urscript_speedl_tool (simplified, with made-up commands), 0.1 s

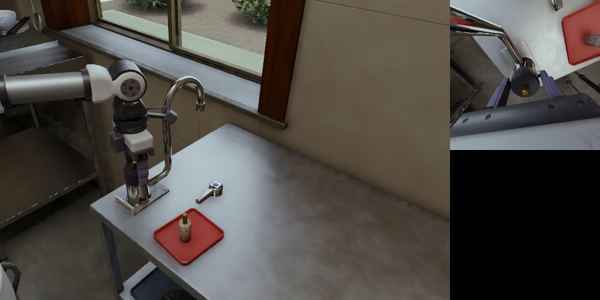R -177 499 613, -1 100 -1, 57 0 -82, 61. Base. Camera 584, 3 57 82, 100 -5 0

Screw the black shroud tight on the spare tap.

speedl(in_tool([0.001, 0.003, -0.003, 0.00, 0.00, 0.00]), a=5)
rq_move(112)
set_base([0.000, 0.000, 0.00])
